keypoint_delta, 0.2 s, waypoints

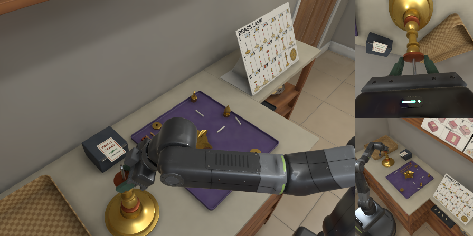R -129 626 384, -61 79 7, -11 0 -99, 54. Base. Camera 835, 1 72 69, 100 -1 0

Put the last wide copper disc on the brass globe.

R500501500503500517499500483
